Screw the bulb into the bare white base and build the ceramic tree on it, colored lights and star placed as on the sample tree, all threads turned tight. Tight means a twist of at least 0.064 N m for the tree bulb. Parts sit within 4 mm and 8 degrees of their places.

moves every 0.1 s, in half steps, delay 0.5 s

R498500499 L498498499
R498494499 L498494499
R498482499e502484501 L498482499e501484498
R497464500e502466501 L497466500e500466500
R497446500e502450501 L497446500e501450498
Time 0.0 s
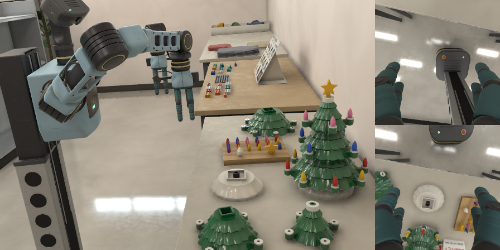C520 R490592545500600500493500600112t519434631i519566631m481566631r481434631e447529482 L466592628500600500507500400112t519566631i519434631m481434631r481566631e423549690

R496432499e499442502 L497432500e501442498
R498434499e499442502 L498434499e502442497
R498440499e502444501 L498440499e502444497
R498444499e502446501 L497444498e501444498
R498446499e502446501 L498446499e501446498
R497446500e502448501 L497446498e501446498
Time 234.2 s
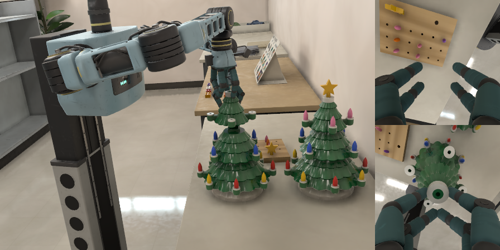C520 R522577533501600500529500404025t518480631i519521631m481506626r481494626e483530468 L531610609500600500402501480045t519531631i519469631m481470631r481530631e481544665

Ri498476490
Ri498476490
Ri498476490
Ri498475490
Ri498475489
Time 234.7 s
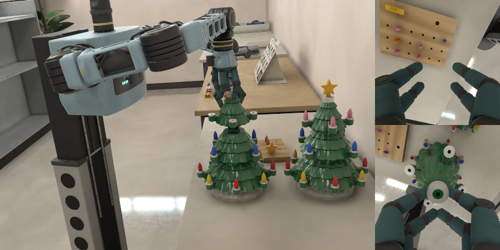C520 R523578533500600500528500404025t518480631i519521631m481506626r481494626e483530468 L532610609500600500402500480045t519531631i519469631m481470631r481530631e481544665

Ri498475489
Ri498475489
R498500499i498475490
R500508500t500515495i498475489r500507497
R502516501500502500500i498475489
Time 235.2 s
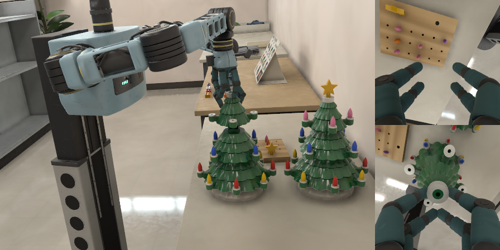C520 R523578533500600500529499404025t518480631i519521631m481506626r481494626e483530468 L532610609500600500402500480045t519531631i519469631m481470631r481530631e481544665

R500520500i498475489
R500520500i498475489
Rt500514495i498476490r500506497
Ri498476490
Ri498476490
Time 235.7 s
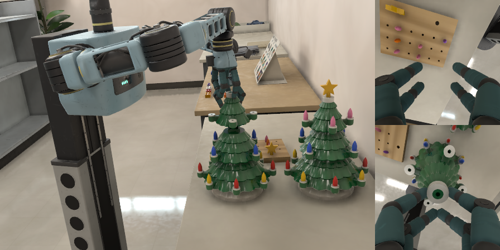C520 R523578533500600500529499404025t518480631i519521631m481506626r481494626e483531468 L532610609500600500402500480045t519531631i519469631m481470631r481530631e481544665

Ri498476490
R497498498t500514496i498476490
Ri498476490
Ri498476490
Ri498477491m500495498r500505498
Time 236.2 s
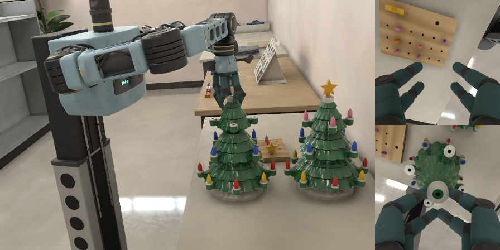C520 R524582534500600499528499404025t518480631i519521631m481506626r481494626e484532469 L532610609500600500402500480045t519531631i519469631m481470631r481530631e481544665

Rt500513496i498478491m500496498r500504498
R495498496t500512496i498479492m500497499r500503499
Ri498480492m500498499r500502499
Rt500511496i498481492m500499499r500501499
Rt500511497i498481493
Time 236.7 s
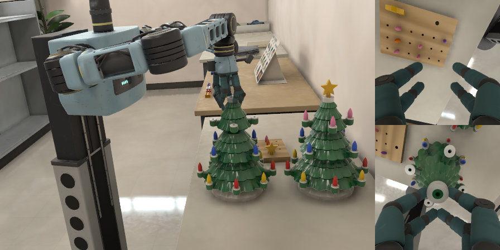C520 R524582533500600500528499404025t518480631i519521631m481506626r481494626e484532468 L532610609500600500402500480045t519531631i519469631m481470631r481530631e481544665

Ri498481493
Rt500512496i498479492m500497499r500503499
Rt500513496i498479492m500496499r500504499
R497500500i498480492m500497499r500503499
R498506503i498480492
R498510503t500512496i497481493m500498499r500502499
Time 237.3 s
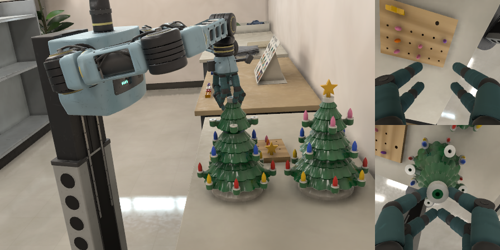C520 R523582533500600500528499404025t518480631i519521631m481507627r481493627e483532468 L532610609500600500402500480045t519531631i519469631m481470631r481530631e481544665

R498514503t500511496i497481493
R497516500i497482493m500499499r500501499
R496516499t500511497i497482494
R496514499i497481493m500498499r500502499
Rt500513496i497479492m500496498r500504498
Ri497479491
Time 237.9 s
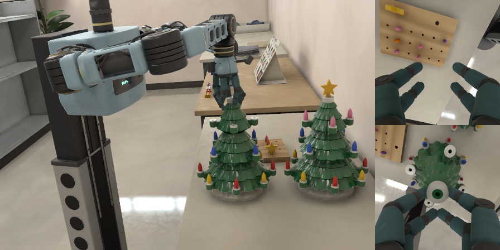C520 R523583534500600500528500404025t518480631i519521631m481506627r481493627e484533468 L532610609500600500402500480045t519531631i519469631m481470631r481530631e481544665

Ri497479492
Ri497480492m500497499r500503499
Rt500512496i497480492
Ri497480492
Rt500506499i499489497m500499500r500501500 L502506504500498500500t500488500i500512500m500511500r500489500
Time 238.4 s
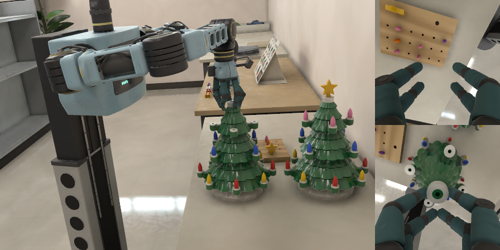C520 R523586534500600499528499404025t518480631i519521631m481507627r481493627e484534468 L532610609500600500402500480045t519531631i519469631m481470631r481530631e481544665

R498500499500502500500t500499500i500499500m500500499r500500499 L513522513500496500500t500497499i500505499m500505499r500495499
Rt500498500i500502500m500502500r500498500 L526544522500492500500t500496500i500503500m500504500r500496500
R498500499500500500500t500496500i500504500m500504500r500496500 L537568531500488500500t500495500i500505500m500505500r500495500
Rt500493500i500507500m500512502r500488502 L543586536500486500500t500496500i500504500r500496500
R497500498500500500500i500507499m500515503r500486503 L545598540501486498500t500495500i500504500m500505500r500496500
R497494498t500497499i500502499m500514503r500487503 L545600540500486497500m500503499
R497486498i500499500m500510503r500491503 L544600538500486497500t500494499i500508498m500508498r500492498
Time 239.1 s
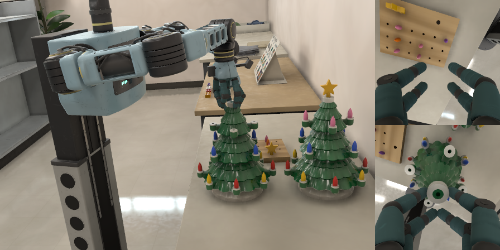C520 R523586534500600500527500404027t518479631i519522632m481507627r481492627e484534468 L533612611500600500402500479033t519525631i519476631m481476631r481525631e481544665

R494468495500498500500t500501500r500494502 L537592534500488497500t500498500i500502500m500503500r500498500
R490446487m500504501 L528576526502490497500t500495498i500507498m500508498r500493498
R478442463500494500500 L518554516t500502500i500498501m500497501r500502501
R460454427500490500500 L508530509i500498501
R443480396502486501500r500499500 L502512504500498497500t500503501
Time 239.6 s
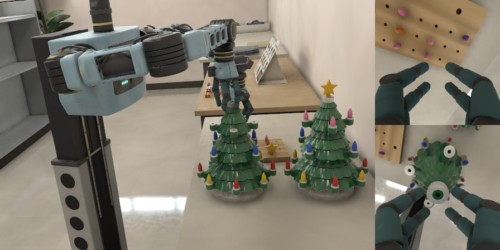C520 R523585534500600500527499404040t518473631i519528631m481523630r481477630e484534468 L543632619499600500405499469022t519519631i519480631m481482630r481519631e488547662

R434502376500484500500 L498502499
R428520370500484500500
R428532367499484502500
R427538369498484503500
R427540369498484503500
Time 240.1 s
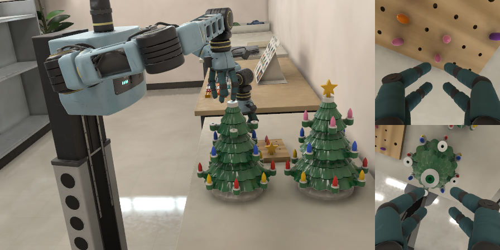C520 R519577525501600500532500405038t518473631i519527631m481527631r481474631e479531459 L547643622500600500406500465020t519518630i519482631m481482631r481518631e493549660

R427544369498482503500
R427544369499482502500
R427546369500484503500
R428548370499484502500
R428550370499484502500
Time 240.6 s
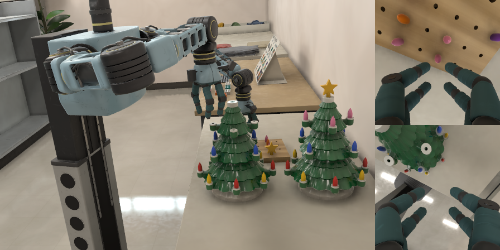C520 R507582502502600500541500409038t518473631i519527631m481527631r481473631e466535440 L547643622500600500407500464021t519519631i519481631m481482631r481519631e492549660

R429552373499484502500
R429554373499484502500
R429556373499484502500
R430558374499484502500
R431560377497484500500
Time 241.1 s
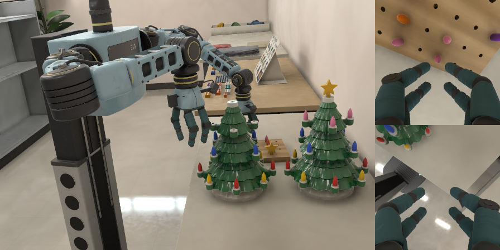C520 R494590476501600501551500414038t518473631i519527631m481527631r481473631e441541424 L547643622500600500407500464021t519519631i519481631m481482631r481519631e492549660

R438558390497486500500
R450554411497488500500
R466542439
R480526467
hold
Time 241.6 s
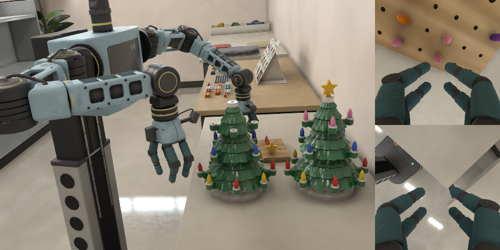C520 R481601451501600501560500420038t518473631i519527631m481527631r481473631e412544421 L547643622500600500407500464021t519519631i519481631m481482631r481519631e493549660

hold
hold
hold
hold
hold
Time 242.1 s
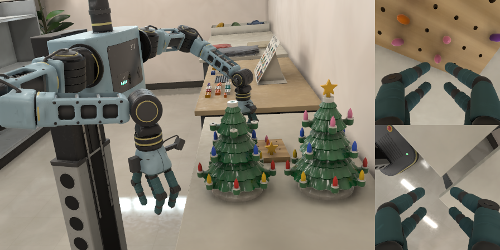C520 R473610437501600500565500424038t518473631i519527631m481527631r481473631e399543424 L547643622500600500407500464021t519519631i519481631m481482631r481519631e493549660

R499500502
R500500503500498500500
hold
hold
R498500499500500500500
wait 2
R499498502 L497508500
L496518502
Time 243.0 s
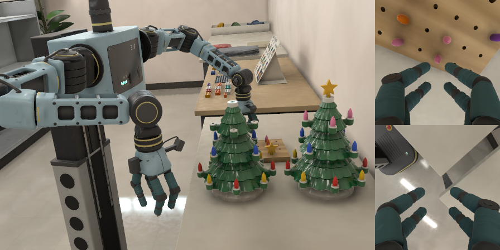C520 R473611437500600500566500425038t518473631i519527631m481527631r481473631e399543424 L547643622500600500407500464021t519519631i519481631m481482631r481519631e493549660

L496532502
L497540500
L497538500
R497500500 L498530499
L499518502500500500500
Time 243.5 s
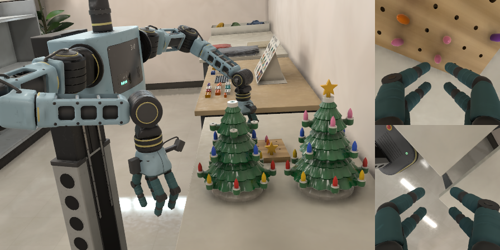C520 R473611437500600500566500425038t518473631i519527631m481527631r481473631e399544424 L547644622500600500407500464021t519519631i519481631m481482631r481519631e493549660

hold
hold
hold
hold
L498498499500502500500t500496500i500505500m500505500r500495500
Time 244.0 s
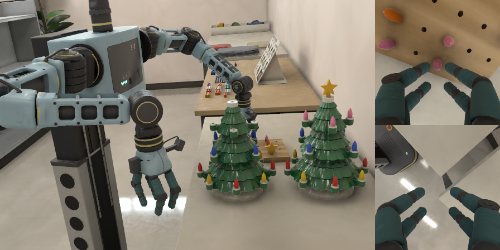C520 R473611437500600500566500425038t518473631i519527631m481527631r481473631e399544424 L547650622500600500407500464021t519519631i519481631m481482631r481519631e495551658

hold
Lt500496500i500505500m500505500
Lt500496500i500505500m500505500r500495500
Lt500496500
L498498499t500497499i500505498m500505498r500495498
L498490499t500494497i500511495m500509496r500491496
L498478499500498500500t500492496i500515493m500512494r500488494
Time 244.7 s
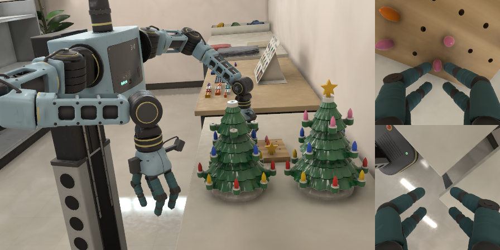C520 R473611437500600500566500425038t518473631i519527631m481527631r481473631e399544424 L547651622500600500406500465015t519516631i519484631m481484631r481516631e496552657

L499466502
L499458502t500491496i500514494m500508496
L499466502t500491497r500492497
hold
hold
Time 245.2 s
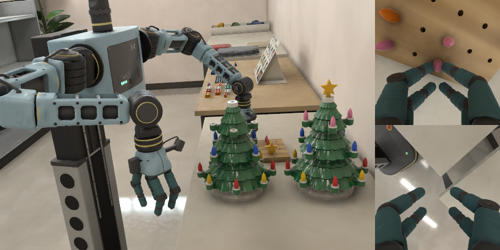C520 R473611437500600500566500425038t518473631i519527631m481527631r481473631e399544424 L547651622500600500406500465009t519513631i519487631m481491630r481509629e496552657

hold
hold
L494478491t500492497i500512495m500506497r500494497
L490454477t500494498i500510497m500504499r500497499
L484428452t500495498i500508497m500502499r500498499
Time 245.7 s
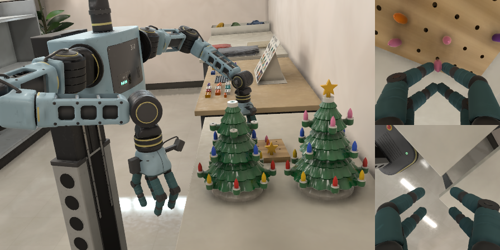C520 R473611437500600500566500425038t518473631i519527631m481527631r481473631e399544424 L547645622500600500407500464008t519513630i519488630m481494628r481506628e493550659

L479414431500502500500t500496499i500507498m500501500r500499500
L474406415t500497499i500506498m500501500r500501500
L470404407500502500500m500500501
L470404401t500497499i500505498r500501500
L468406400499502502500m500499500e536486480
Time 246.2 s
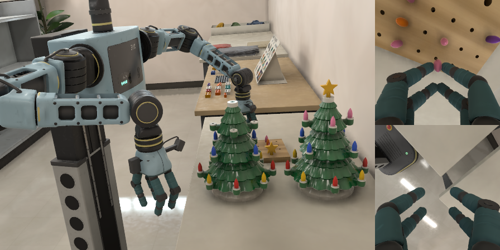C520 R473611437500600500566500425038t518473631i519527631m481527631r481473631e399544424 L546641620500600500407500464009t519513630i519488631m481494629r481506629e492549660

L468408397t500498499e545482471
L466408396499502502500r500501500
L466410396500502500500i500504498
L465412395500502500500
L465414395500504500500i500504499
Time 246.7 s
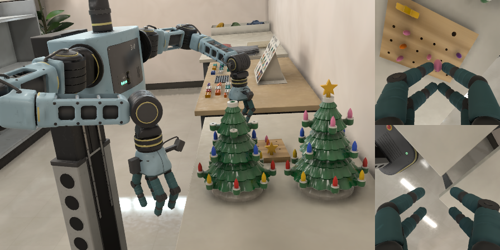C520 R473611437500600500566500425038t518473631i519527631m481527631r481473631e399544424 L542622603501600500406501466010t519513631i519487631m481493630r481508629e493547659

L466414393
L466418393
L466426396499502502500
L469454406499502502500
L474482419e542486429
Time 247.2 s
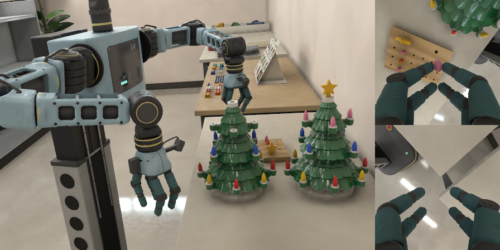C520 R473611437500600500566500425038t518473631i519527631m481527631r481473631e399543424 L536604582501600500406501467010t519514631i519487631m481492629r481509629e503544653

L480504444e528494451
L487510467e516498469
L493510487e507498485
Le502498494
hold
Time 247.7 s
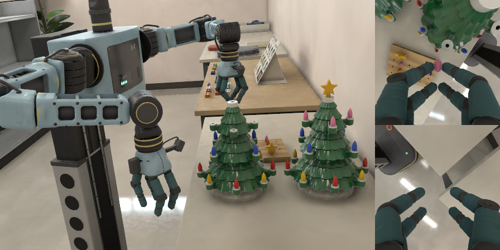C520 R473611437500600500566500425038t518473631i519527631m481527631r481473631e399543424 L530591561500600501405501468010t519514631i519487631m481492629r481509629e515539638

hold
hold
hold
hold
hold
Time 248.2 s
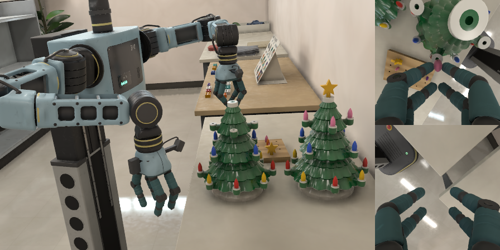C520 R473611437500600500566500425038t518473631i519527631m481527631r481473631e399544424 L528592555500600500405500469010t519514631i519487631m481492629r481509629e519538631

L499498504
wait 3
L500506503t500497499i500506498m500501500r500498500
L500514503t500493498i500511496m500506498r500493498
L500522503t500491497i500515494m500510496r500490496
L500526503r500491496
L498526503t500490496i500515493m500509496r500491496
L498522503
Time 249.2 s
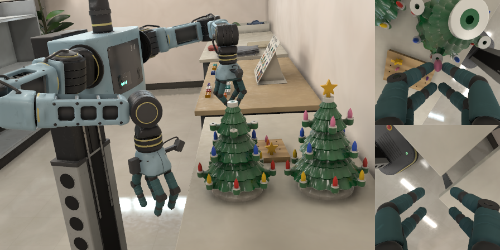C520 R473611437500600500566500425038t518473631i519527631m481527631r481473631e398544424 L528592556500600500405500469010t519514631i519487631m481492629r481509629e518538632

L499514502
L499508502
hold
hold
L499502502500502500500t500493498i500511495m500506497r500494497
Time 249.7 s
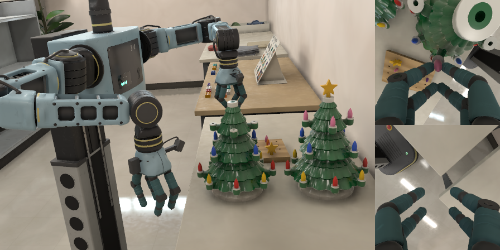C520 R473611437500600500566500425038t518473631i519527631m481527631r481473631e398544424 L528596556500600500405500469008t519513631i519488631m481494629r481506629e518540632

Lt500498499i500504498m500502499r500498499
Lt500501500i500499500m500499500r500501500
L498498503t500503500i500497500m500497500r500503500
L498492503t500505500i500495500m500495500r500505500
L498478503500498500500t500506500i500494500m500491501r500508501
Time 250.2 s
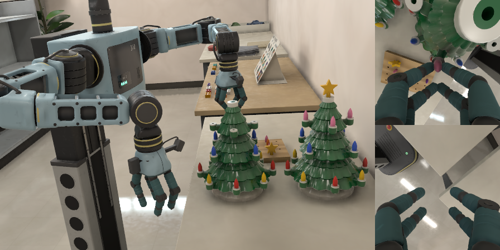C520 R473611437500600500566500425038t518473631i519527631m481527631r481473631e399544424 L528598556500600500405500469008t519513630i519488631m481494629r481506629e519540632

L502454507t500503500i500496500m500491501r500509501
L507436513500494500500m500493501r500507501
L521442529500488500500m500496501r500505501
L533466546500482500500m500497501
L547512561500476500500
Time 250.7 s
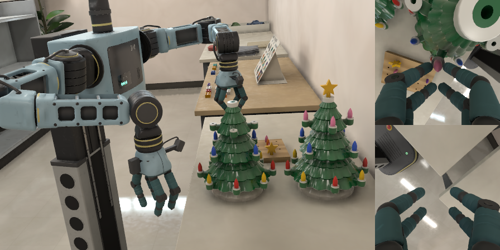C520 R473611437500600500566500425038t518473631i519527631m481527631r481473631e399544424 L528597556500600500405500469016t519517631i519484631m481490629r481510629e518540632

L555554570500474500500
L559586575500472500500
L559598578501470498500
L559604578501470498500
L559606578501470498500
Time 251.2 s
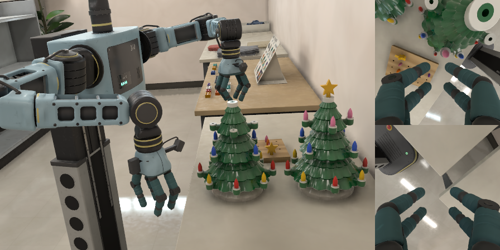C520 R473611436500600500566500425038t518473631i519527631m481527631r481473631e398544424 L532588560500600500407500463021t519519631i519481631m481482631r481518630e517538635

L559608578501470498500e484526518
L559608578501470498500e487524513
L559610578501470498500e492522507
L560610576500470497500
L560610573500470497500
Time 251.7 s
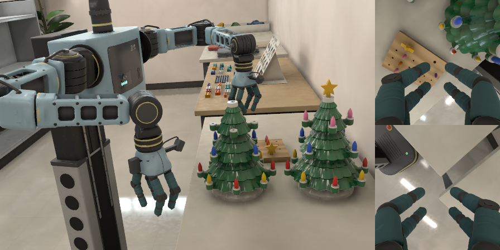C520 R473611437500600500566500425038t518473631i519527631m481527631r481473631e398544424 L544605575499600500416499445021t519519631i519481631m481481631r481519631e511544643

L557606571500472497500
L547592561501476496500
L535574547501482496500
L521548529
hold
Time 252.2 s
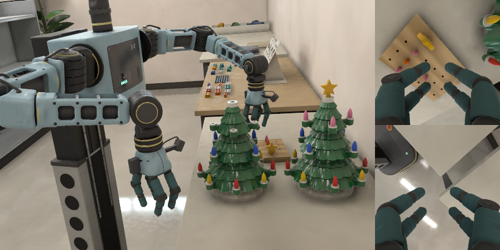C520 R473611437500600500566500425038t518473631i519527631m481527631r481473631e399543424 L556627590499600500429499429021t519519631i519481631m481481631r481519631e509549646

L504508505
hold
hold
hold
hold
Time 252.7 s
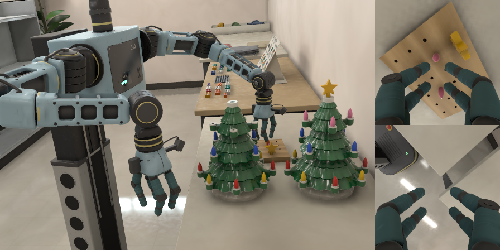C520 R473611437500600500566500425038t518473631i519527631m481527631r481473631e399543424 L564643599499600500440500420021t519519631i519481631m481481631r481519631e510554643

hold
L498498499
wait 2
L498508499
L497518498
L497532498
L498538499
L498536499
L499530502
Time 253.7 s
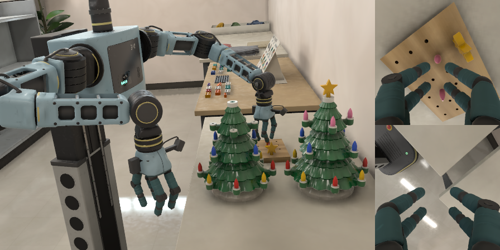C520 R473611437500600500566500425038t518473631i519527631m481527631r481473631e399543424 L564643600500600500440500420021t519519631i519481631m481481631r481519631e510555643

hold
hold
L497502500
hold
hold
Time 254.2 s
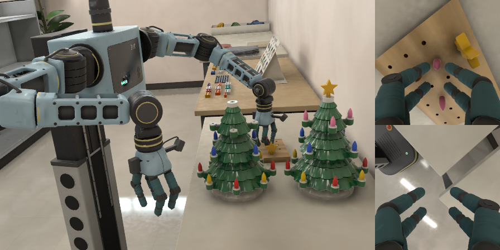C520 R473611437500600500566500425038t518473631i519527631m481527631r481473631e399543424 L564650599500600500440500420021t519519631i519481631m481481631r481519631e511557641

L499500502t500496500i500505500m500505500r500496500
hold
L498498503
Lt500496500i500505500m500505500r500496500
L499498502i500504500m500504500r500496500
L499496502t500498500i500501500
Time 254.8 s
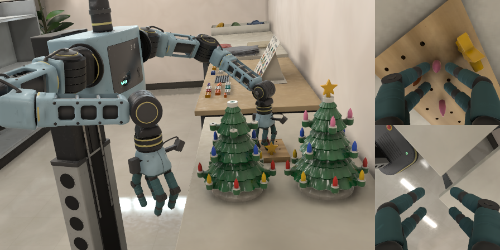C520 R473611437500600500566500425038t518473631i519527631m481527631r481473631e399543424 L564651599500600500440500420021t519519631i519481631m481481631r481519631e512558640

L500488500i500504498m500503499r500498499
L497478500t500495498i500510496m500507497r500494497
L497466500t500492496i500515493m500512494r500489495
L499460502t500491496
L499466502t500491496i500514494m500508496r500492496
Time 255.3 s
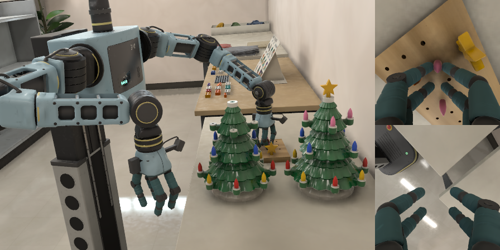C520 R473611437500600500566500425038t518473631i519527631m481527631r481473631e399543424 L564651599500600500440500420011t519514631i519486632m481488631r481513631e511558641

L499480502t500491497r500493497
hold
hold
hold
L489478491t500492497i500512495m500506498r500494498
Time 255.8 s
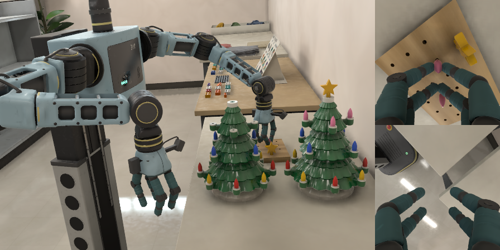C520 R473611437500600500566500425038t518473631i519527631m481527631r481473631e399543424 L564646599501600500440500420008t519513630i519488630m481495628r481507628e511556642

L479456479t500494498i500510497m500503499r500497499
L461430462500498500500t500495499i500508498m500502500r500499500
L447414447t500496499i500507498m500501500r500499500
L437404437t500497499i500506498m500499500r500501500
L433400433r500501500e500466507
